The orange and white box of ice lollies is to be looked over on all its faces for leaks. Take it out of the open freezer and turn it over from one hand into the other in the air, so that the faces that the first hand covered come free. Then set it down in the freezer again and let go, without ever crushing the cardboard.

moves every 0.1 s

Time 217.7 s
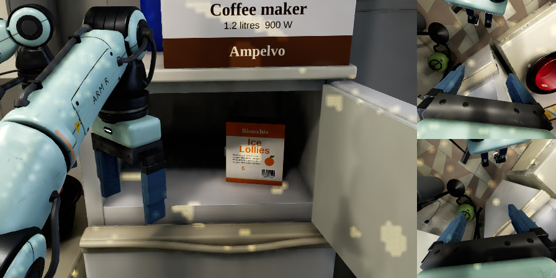C520 R473569374500600500428500569094e455547312 L430569416500600500428500569094e368547397

hold
R505509504499496497500
R513523510498490492500
R520535516497485488500
R524540519496482485500
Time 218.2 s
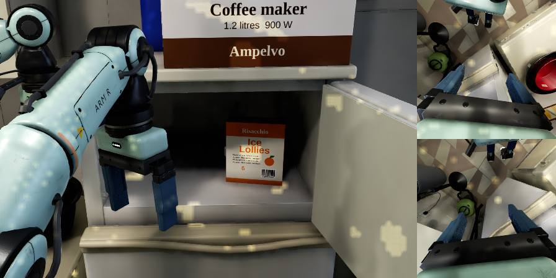C520 R477577378509600498421508561094e456547312 L430569416500600500428500569094e368547397

R525539519496481485500
R524537519495480485500
R523533518494480485500
R522529517493481485500
R521524516492481486500
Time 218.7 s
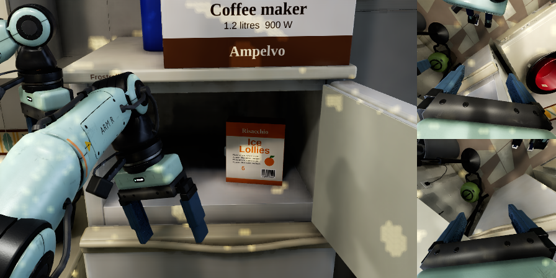C520 R487591386531595496412530536094e456548315 L430569416500600500428500569094e368547397

R521520516491481486500
R520515516490481487500
R520512516490481487500
R520508516489481488500
R521506516489481489500
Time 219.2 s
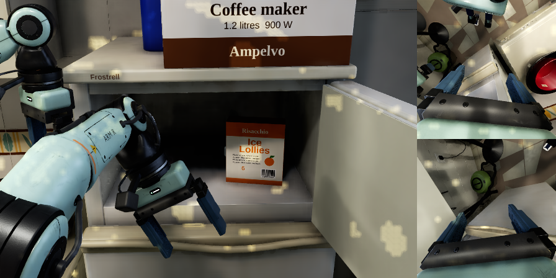C520 R495597392549587494413550505094e456549321 L430569416500600500428500569094e368547397

R522503517488481489500
R523501518488481489500
R523499519488481488500
R523498520489481488500
R523498522489481488500
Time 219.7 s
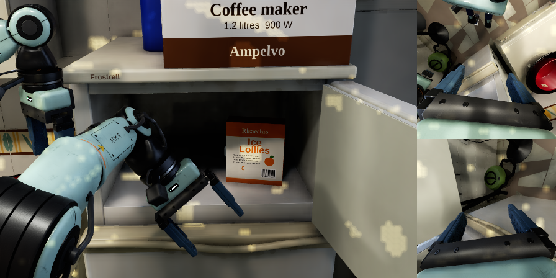C520 R504597400564576495425561474094e457550328 L430569416500600500428500569094e368547397

R524498524489481488500
R523499526489481487500
R522499527489481487500
R520501528489481487500
R517502529490481487500
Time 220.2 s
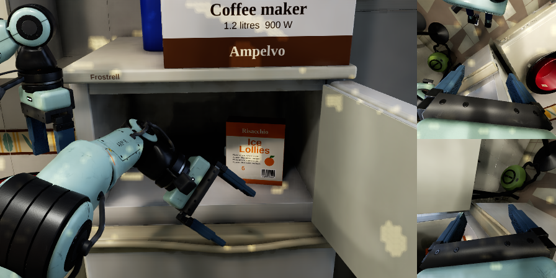C520 R513597411577564503448566446094e458552334 L430569416500600500428500569094e368547397

R514504531490481487500
R510504532490481487500
R507505532490481487500
R503505533491480488500
R500506533491480488500
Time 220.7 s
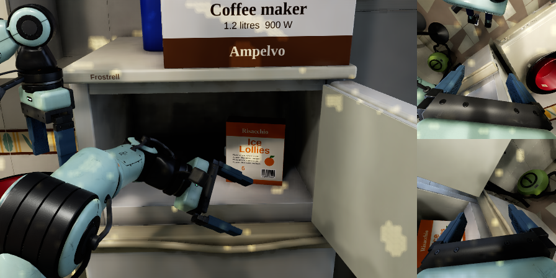C520 R517598424585550518478564426094e458555340 L430569416500600500428500569094e368547397

R497505534491480488500
R494505534490480488500
R491504535490480488500
R489504535490480488500
R488503536491480488500
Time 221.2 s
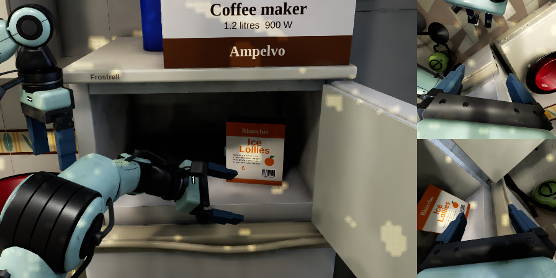C520 R514600438585539536511554416094e458557345 L430569416500600500428500569094e368547397

R488502537491481487500
R489501539490481487500
R490498542490482485500
R492497544490484484500
R496495546490486482500
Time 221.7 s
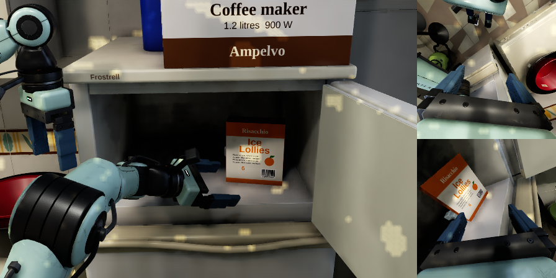C520 R509600455580528552542536417094e457561352 L430569416500600500428500569094e368547397

R500493548490489481500
R504490550490492479500
R508489550490495478500
R511489547490498479500
R512490541491500481500
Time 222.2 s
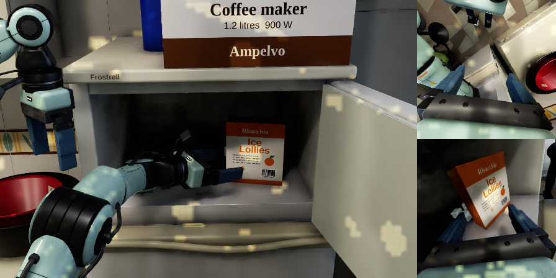C520 R512596475581513557556509418094e453573368 L430569416500600500428500569094e368547397

R509492529493501486500
R506495516
hold
R501499501
hold
hold
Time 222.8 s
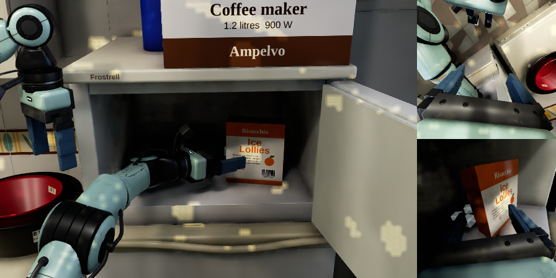C520 R513595481583507555555500417094e452582375 L430569416500600500428500569094e368547397

R506501503
R513502506500501500500
R518503509500502500500
R519503508500503500500
R517502499500504500500
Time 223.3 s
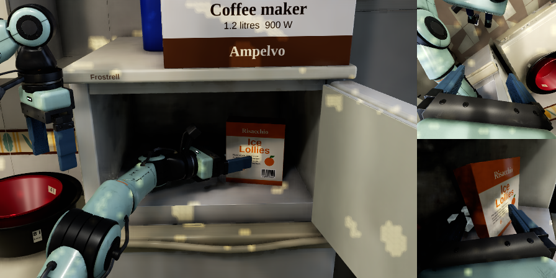C520 R518595484584507554554500416094e453589379 L430569416500600500428500569094e368547397

R512501489500506500500
R506500481500507499500
R501499478500507499500
R499500476
R498500476500503500500
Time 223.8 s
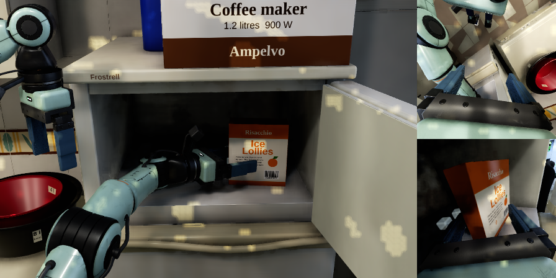C520 R521596477588507547547500412094e453585377 L430569416500600500428500569094e368547397

R498500476
R498500476
R499500477
R499500477
R500500477
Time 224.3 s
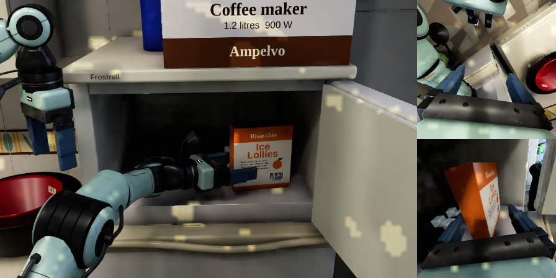C520 R520596468589507546546500411094e453574369 L430569416500600500428500569094e368547397

R500500477
R500500477
R500500478
R500500485
R500500492
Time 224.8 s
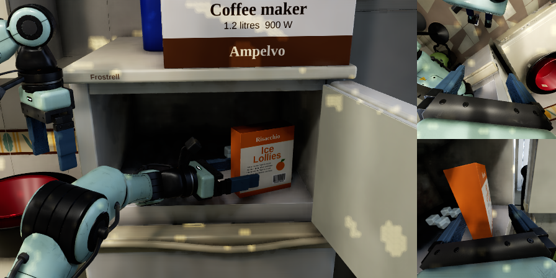C520 R520596459589507546546500411094e454567362 L430569416500600500428500569094e368547397

hold
hold
hold
R504498510500502500500
R509495520500504500500
R517496526500505500500
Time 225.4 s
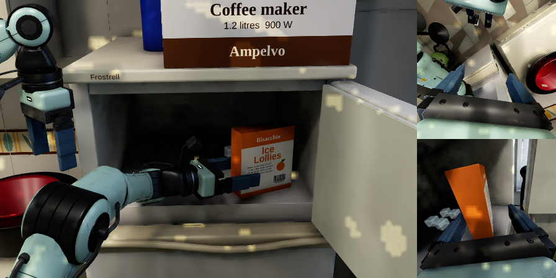C520 R521595460590507544544500410094e454570364 L430569416500600500428500569094e368547397

R522497525500504500497
R526500519
R526500514
R524501511501500500497
R519501509
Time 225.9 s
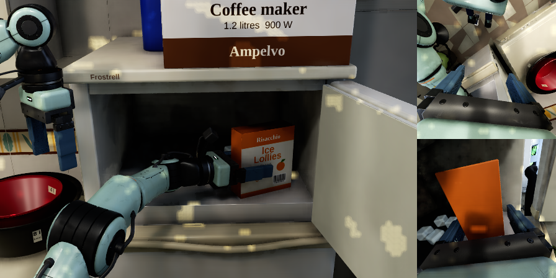C520 R531594469591507541541500409088e457582373 L430569416500600500428500569094e368547397

R513501506500500500497
hold
R502500501500500500497
R501500500
R501500500500500500497
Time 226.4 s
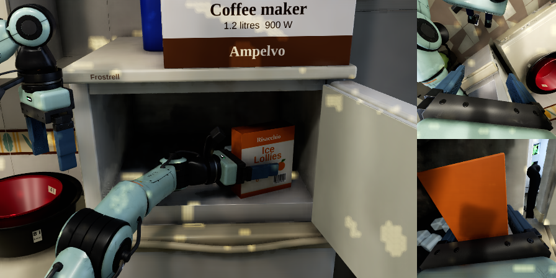C520 R534595470591507541541500409082e458586375 L430569416500600500428500569094e368547397

hold
R501500500500500500497
hold
R501500500500500500497
hold
